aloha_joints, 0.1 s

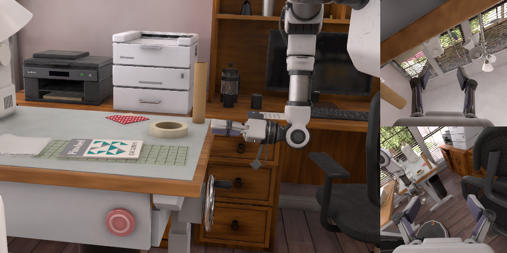R joints 150 73 112 16 -33 82, 506 -352 1183, 47 81 -36, 74 -58 -35, 96. L joints 82 -15 93 -84 -93 163, 432 358 969, 17 98 4, -87 13 47, 60. Torso joints 845. Camera -700 504 1287, 96 -7 -27, -6 -100 4
[1.425, -0.267, 1.624, -1.461, -1.630, 2.853, 0.63, 2.627, 1.280, 1.953, 0.285, -0.571, 1.435, 1.00, 0.845]

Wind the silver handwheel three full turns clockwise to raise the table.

[1.228, -0.285, 1.382, -1.442, -1.719, 2.887, 0.63, 2.626, 1.281, 1.952, 0.286, -0.573, 1.434, 1.00, 0.845]
